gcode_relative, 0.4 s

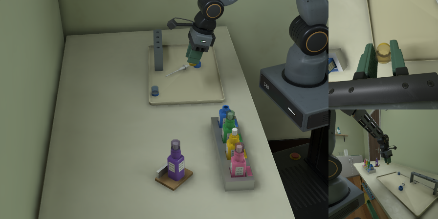R 459 -72 159, 29 -7 -95, -24 -97 0, 25. Base. Camera 1086 1373 1082, -27 -76 -58, -93 36 -3

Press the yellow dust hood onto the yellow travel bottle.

G91 G1 X4.9 Y94.9 Z19.6 A-0.2 B0.0 C11.7 S0.0
